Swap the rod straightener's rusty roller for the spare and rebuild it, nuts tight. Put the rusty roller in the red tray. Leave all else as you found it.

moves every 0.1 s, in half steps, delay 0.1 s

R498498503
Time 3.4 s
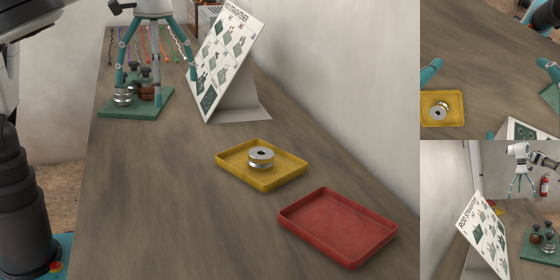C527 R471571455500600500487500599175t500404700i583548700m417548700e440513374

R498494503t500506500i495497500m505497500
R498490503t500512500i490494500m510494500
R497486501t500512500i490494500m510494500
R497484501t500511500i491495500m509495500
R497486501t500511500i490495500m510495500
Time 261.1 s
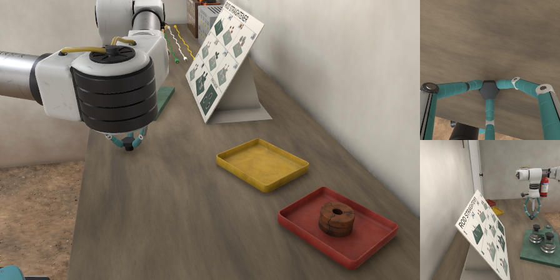C527 R451609463500600500498500400025t500480698i516509698m484509698e467544377

Rt500527490i466480484m534480484
Rt500545478i447469465m553469465
Rt500540481i450471469m550471469
Rt500536484i454472472m547472472
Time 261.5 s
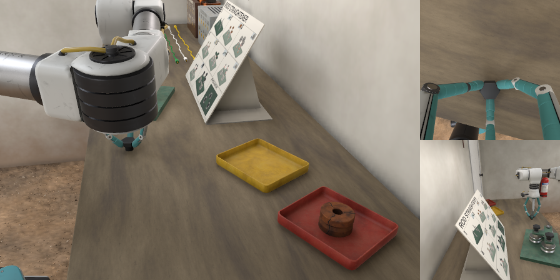C527 R451609463500600500498500400023t500483697i515510698m484510698e467544377

Rt500533486i456472474m544472474
hold
Rt500532486
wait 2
R497486506500492500500t500534486i455473473m546473473
R494474514500480500500i454472472m546472472
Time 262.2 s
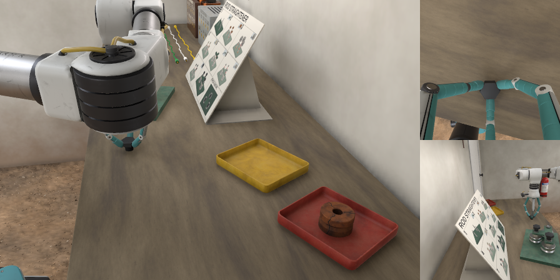C527 R451609463500600500498500400024t500482697i515510698m484510698e467544377

R489462535500448500500
R482458557500418500500
R480458574500392500500e522486577
R478460583500380500500e521484584
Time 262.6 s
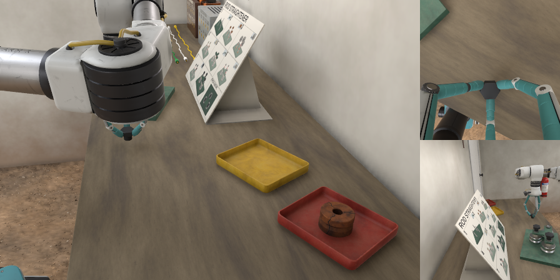C527 R449603471500600500537500407024t500482697i515510698m484510698e470542386

R479460585500376500500e517484586
R476462584500374500500e513486590
R478462583500374500500e508488590
R476462584500374500500t500533486i455473472e506490589
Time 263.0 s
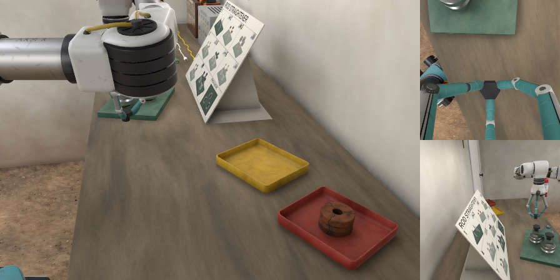C527 R446597485500600500590500455024t500482697i515510698m484510698e473539402

R476460584502374499500e500488588
R476462584502374499500e497484585
R478462583502374499500t500534486i454472471m547472471e493478582
R478462583500374500500e488458581
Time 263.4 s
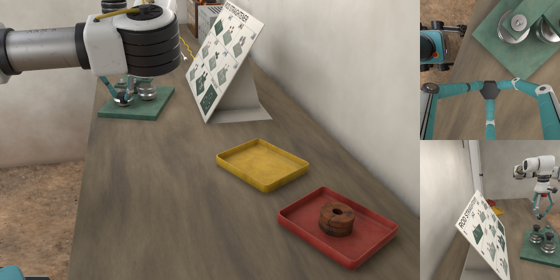C527 R443591497500600500598500518024t500482697i515510698m484510698e473537414

R478462583500374500500e485462580
R479462585502374499500e482468579
R476466584502372499500
R478474583502376499500
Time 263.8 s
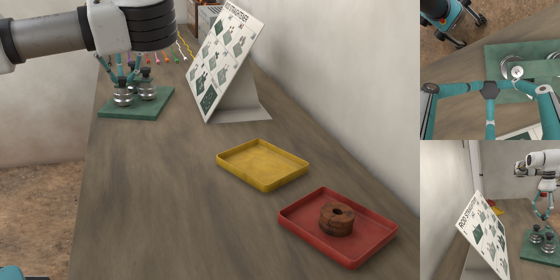C527 R440585512500600500562500579024t500482697i515510698m484510698e471531429

R480486571502394499500
R484498556500416500500
R490502532499448498500
hold
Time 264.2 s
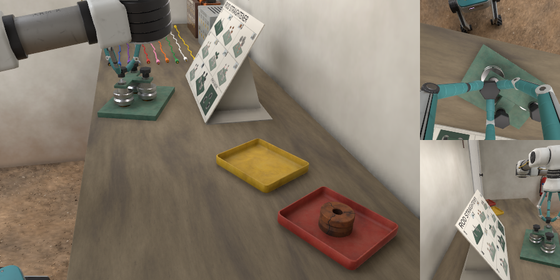C527 R437583523500600500507500600024t500482697i515510698m484510698e467530441

hold
R497498499502500499500
R497498499
hold
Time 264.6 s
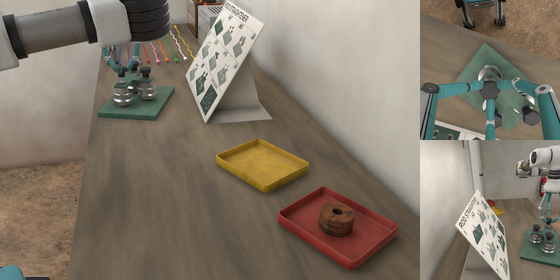C527 R437583524500600500500500600024t500482697i515510698m484510698e467530443

R496498500500498500500
R496498502500496500500
R496502502500494500500
R498504501500492500500
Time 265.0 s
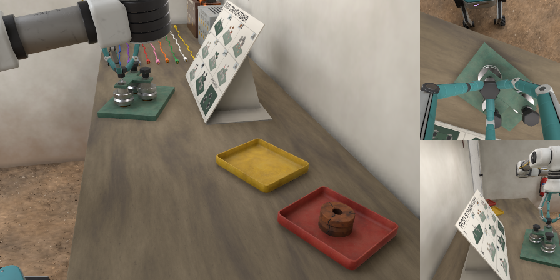C527 R437584524500600500498500600024t500482697i515510698m484510698e467530443

R497510499t500533487i453472471m548472470
R497512499
R497512499500498500500
R498508501
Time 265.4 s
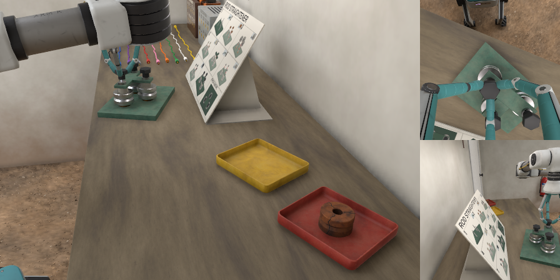C527 R437585524500600500496500600024t500482697i515509698m485510698e467531443

R497504499500524500500
R497502499500570500500i453473471m547473471
R496502500500612500500
R496502500498636501500
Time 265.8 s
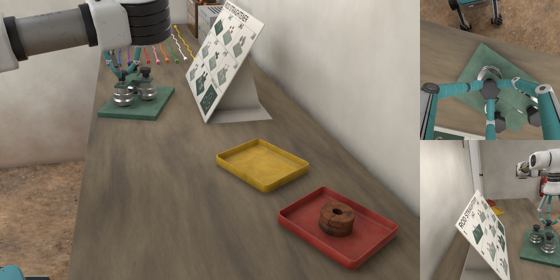C527 R437586524500600501516499599024t500482697i516509698m485510698e467532442

R496502500498642501500e499490498
R496502500498644501500
R496502500500646500500
R496502500500646500500
